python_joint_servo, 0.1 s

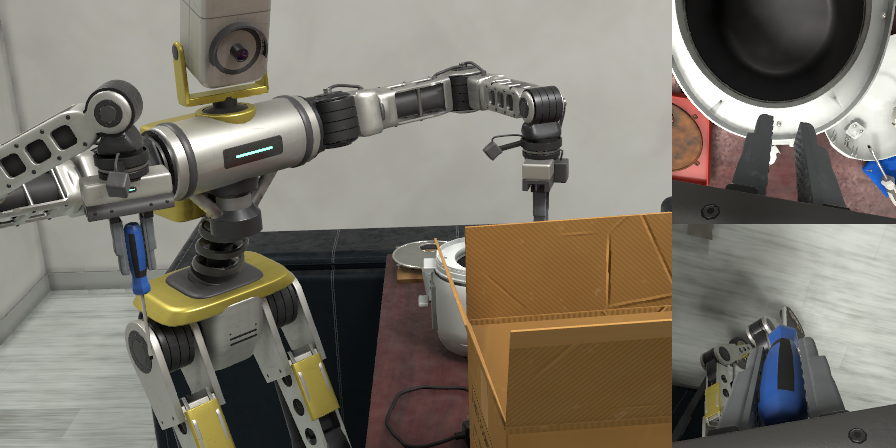R joints 117 79 -84 123 -66 114 -112, 299 -328 363, 0 0 -100, -33 -94 0, 24. L joints 101 83 -96 108 93 -94 -125, 376 412 231, 0 0 -100, -50 87 0, 18. Torso joints 396. Base. Camera 1400 -871 817, -74 59 -33, 64 76 -7
right.servo_j([2.048, 1.387, -1.460, 2.143, -1.155, 1.997, -1.956])
right.gripper.move(0.024)
left.servo_j([1.765, 1.443, -1.680, 1.878, 1.620, -1.644, -2.186])
left.gripper.move(0.018)
torso.move(0.396)
base.move(0.000, 0.000, 0.000)

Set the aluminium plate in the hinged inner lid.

right.servo_j([2.047, 1.387, -1.460, 2.142, -1.156, 1.997, -1.957])
right.gripper.move(0.000)
left.servo_j([1.766, 1.447, -1.679, 1.882, 1.620, -1.645, -2.177])
base.move(0.006, 0.001, 0.105)
